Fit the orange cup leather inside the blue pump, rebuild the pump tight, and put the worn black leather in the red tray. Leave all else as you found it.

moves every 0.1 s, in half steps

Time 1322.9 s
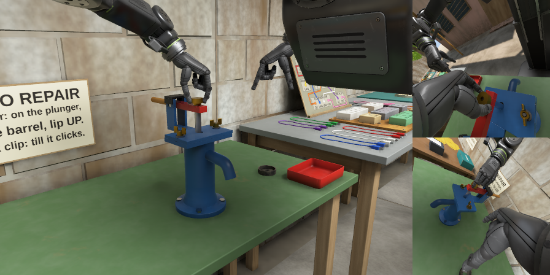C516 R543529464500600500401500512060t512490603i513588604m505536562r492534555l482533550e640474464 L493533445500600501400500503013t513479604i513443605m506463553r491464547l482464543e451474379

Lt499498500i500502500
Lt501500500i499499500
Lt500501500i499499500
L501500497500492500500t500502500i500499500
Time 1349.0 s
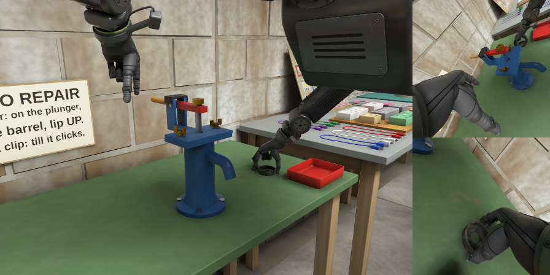C516 R550603503500600501411500546065t513503605i520587605m505573606r492534555l482533550e615506466 L463524404500600500504500400061t513511603i513411604m506464562r492466555l482467550e446474308

Rt500507500i499497501m500497499r500500499
Rt500515500i499493502m500494499r500500497l500500498
Rt501519499i499491502m500492498
Rt500515499m500490498
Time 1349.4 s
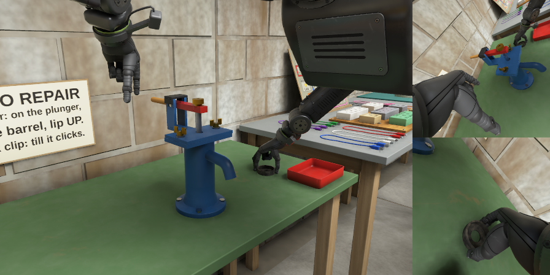C516 R550603503500600501411500546057t513508605i519579607m505574605r492534553l482533548e615506466 L463524404500600500504500400061t513511603i513411604m506464562r492466555l482467550e446474308

Rt500514499i500495501m500487499r500500498l501500498
Rt500514498i500496500m500485498r500500498
Ri500496500r500500498l500500498
Rt499515498r500500498l500500498
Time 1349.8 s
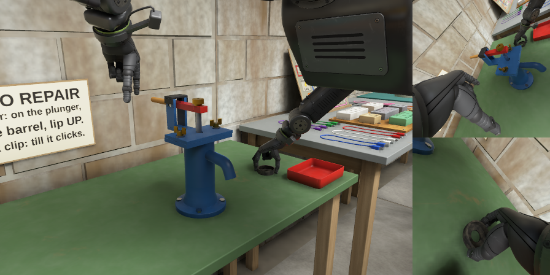C516 R550603503500600501411500546054t514508605i519576607m505572605r492534551l482533546e615506466 L463524404500600500504500400061t513511603i513411604m506464562r492466555l482467550e446474308

hold
R501484497i500499500r500500498l500501498
R501464497
R501442497
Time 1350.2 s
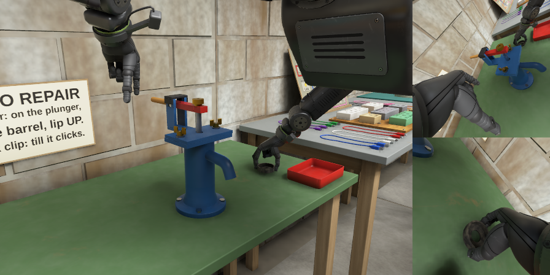C516 R550600503501600501411500546053t513508605i519576607m505572605r492534549l482534544e617505467 L463524404500600500504500400061t513511603i513411604m506464562r492466555l482467550e446474308

R503430497r500501499l500501499
R503424497
R505424496
R520438490500492500500
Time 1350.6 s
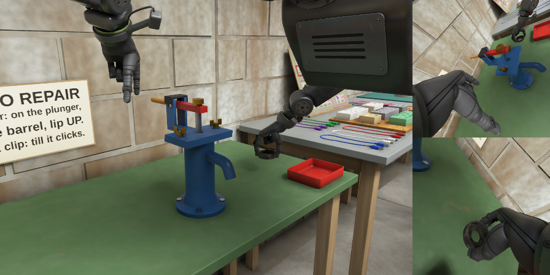C516 R550588503500600501411500546053t513508605i519576607m505572605r492535548l482535543e624499467 L463524404500600500504500400061t513511603i513411604m506464562r492466555l482467550e446474308

R543460482500480500500r499501499
R567482473498468501500e547464494
R582492468498462501500
R590498467500458500500
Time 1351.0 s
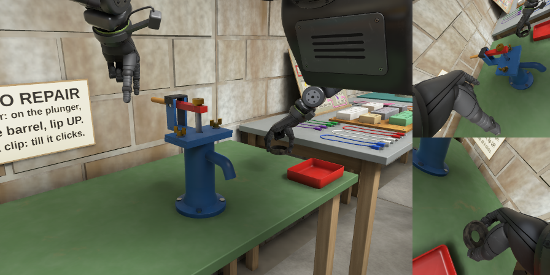C516 R561584499501600501405500530053t513508605i519576607m505572605r491536547l482535543e632493466 L463524404500600500504500400061t513511603i513411604m506464562r492466555l482467550e446473308

R591498465500456500500
R593500464500454500500
R591500465499454503500
R585504469501456502500
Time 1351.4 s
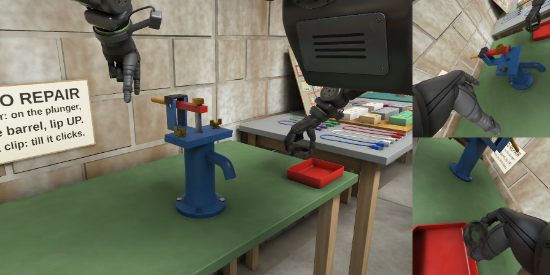C516 R576584493500600501400500504053t513508605i519576607m505572605r491536547l482535543e645495459 L463524404500600500504500400061t513511603i513411604m506464562r492466555l482467550e446473308

R576510473500458500500
R556522479500468500500
R537532485
R522530491
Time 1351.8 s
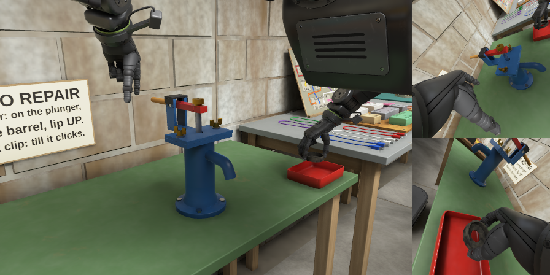C516 R585587490499600501401499487053t513508605i519576607m505572605r491536547l482535543e649497456 L463524404500600500504500400061t513511603i513411604m506464562r492466555l482467550e446473308

R511520495
hold
hold
hold
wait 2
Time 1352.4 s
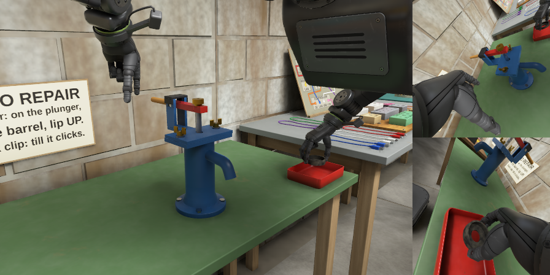C516 R586590489500600500401500486053t513508605i519576607m505572605r491536547l482535543e649498455 L463524404500600500504500400061t513511603i513411604m506464562r492466555l482467550e446473308

Rt498515499i501499500r500501500
R499498498
hold
hold
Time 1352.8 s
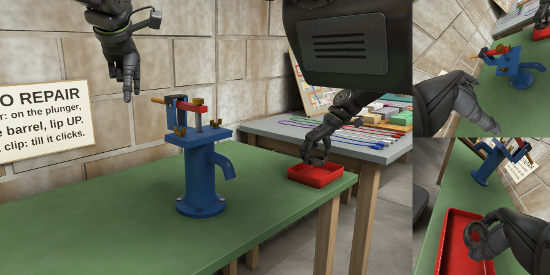C516 R586590489500600500401500487053t511508605i520576607m505572605r491536547l482535543e649498455 L463524405500600500504500400061t513511603i513411604m506464562r492466555l482467550e446473308

hold
R500510500t501515498i499499500
R500522500
R501532497
R501536497
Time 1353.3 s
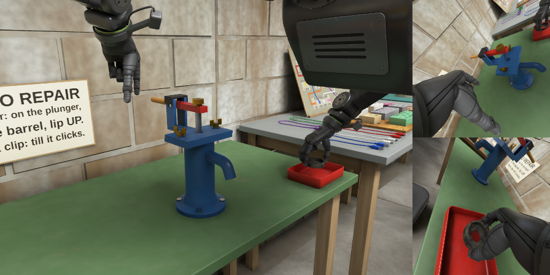C516 R586593490500600500401500486053t512508605i519576607m505572605r491536547l482535543e647500456 L463524404500600500504500400061t513511603i513411604m506464562r492466555l482467550e446473308

R501536497e481520506
R502536499
R501534497
R501532497
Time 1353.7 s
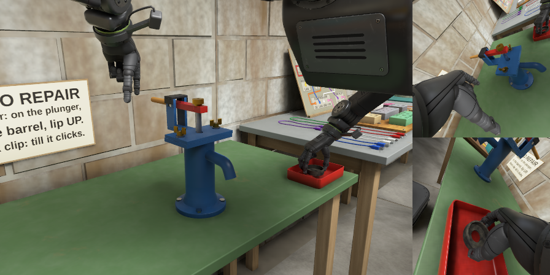C516 R586599489499600500401499486053t512508604i519576607m505572605r491536547l482535543e644504456 L463524405500600500504500400061t513511603i513411604m506464562r492466555l482467550e446474308

hold
R500510500
hold
R501500497
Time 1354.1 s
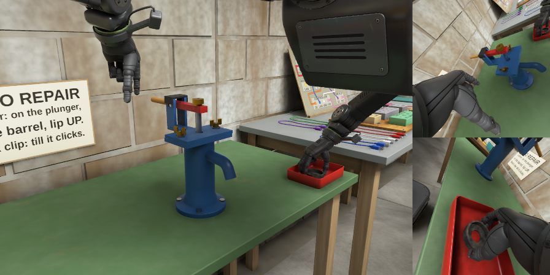C516 R586602489499600500401500487053t512508604i519576607m505572605r491536547l482535543e643506456 L463524405500600500504500400061t513511603i513411604m506464562r492466555l482467550e446474308

hold
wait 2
Rt501511499m500490498
Rt500504500i500499500m500496500
Rt500499500i500501500m500501500
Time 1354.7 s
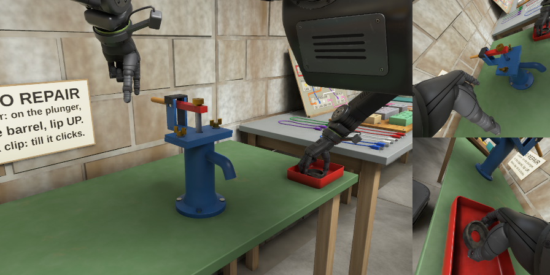C516 R586602489500600500401500487054t513508604i519576607m505573605r491536547l482535543e643506456 L463524405500600500504500400061t513511603i513411604m506464562r492466555l482467550e446474308

Ri500502500m500501500
Rt500499500i500503500m500502500
Rt500498500i500503500m500502500
Rt500493500i500505499m500507500r500499501l500499501
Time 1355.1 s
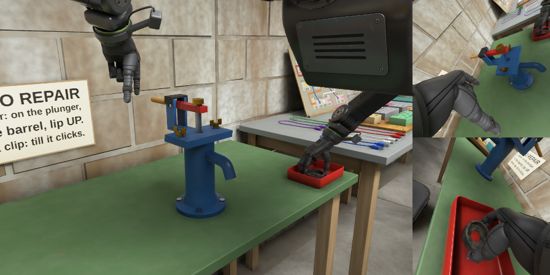C516 R586602489500600500401500487060t513505604i519579607m505576606r491536547l482535543e643506456 L463524404500600500504500400061t513511603i513411604m506464562r492466555l482467550e446474308

Rt500491500i500506499r500500503l500500502
Rt500494500m500504500r500499504l500499503
hold
R500496500i500499500r500498504l501498504
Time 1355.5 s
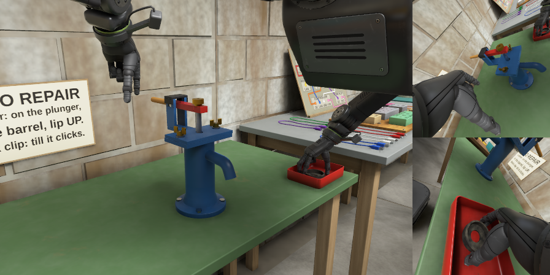C516 R586602489500600500401500487074t513497605i519585606m505581606r491535551l481534546e643506456 L463524404500600500504500400061t513511603i513411604m506464562r492466555l482467550e446474308

R500478500i500498500r500499504
R499456498i500497500r500499503l501499503
R501432497r500500502
R497418497l500500501
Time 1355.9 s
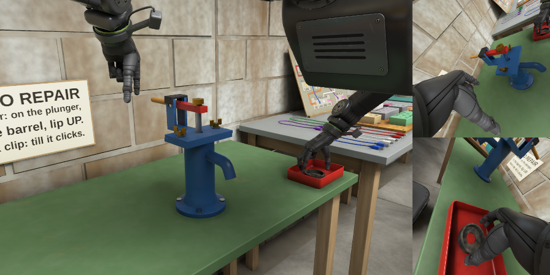C516 R586596489500600501401500486072t513497605i519582606m505581606r491534555l482533549e646502456 L463524405500600500504500400061t513511603i513411604m506464562r492466555l482467550e446474308

R489410494500506500500
R475408491500510500500t500496500i501504500m500504500
R455408486498520501500t500492499i501508499m500508500
R440410479498526501500e509454505
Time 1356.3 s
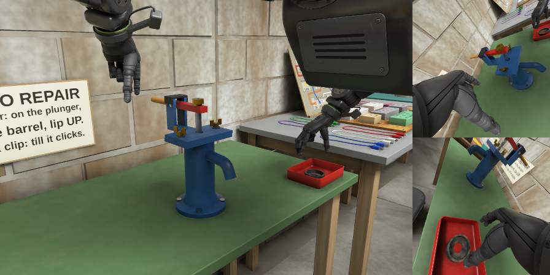C516 R582581488500600501400500492080t512493604i520586605m505585606r491534555l482533550e651493455 L463524404500600500504500400061t513511603i513411604m506464562r492466555l482467550e446474308

R430410477498530501500
R427412474499530503500
R427414476499530503500
R430418477501528502500
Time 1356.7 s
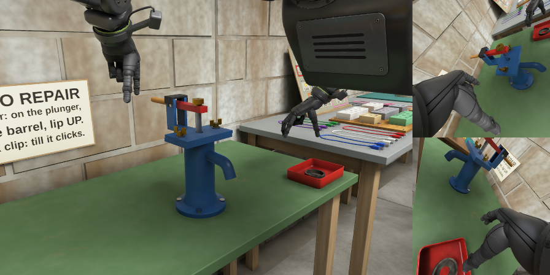C516 R572568485500600501400500507081t512490603i520589604m505589606r491534555l482533550e652486456 L463524405500600500504500400061t513511603i513411604m506464562r492466555l482467550e446473308

R442432481500524500500
R457448485500520500500
R475468491
hold
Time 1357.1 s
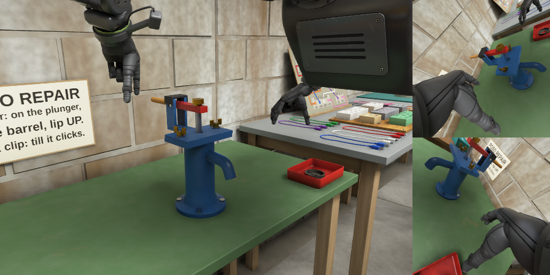C516 R562557482500600501402500521081t512490603i520589604m505589606r491534555l482533550e650485458 L463524404500600500504500400061t513511603i513411604m506464562r492466555l482467550e446473308

hold
hold
hold
hold
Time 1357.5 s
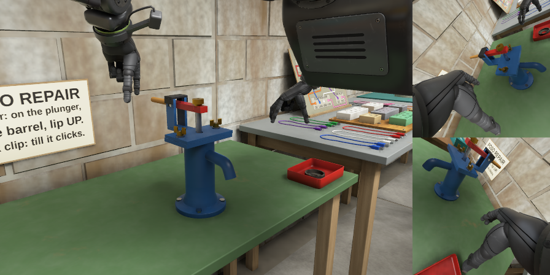C516 R561556482500600501402500522081t512490603i520589604m505589606r491534555l482533550e650484458 L463524404500600500504500400061t513511603i513411604m506464562r492466555l482467550e446473308

hold
hold
hold
hold
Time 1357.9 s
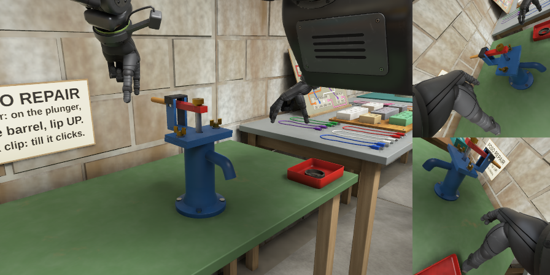C516 R561556482500600501402500522081t512490603i520589604m505589606r491534555l482533550e650485458 L463524404500600500504500400061t513511603i513411604m506464562r492466555l482467550e446473308

hold
hold
hold
hold
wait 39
done
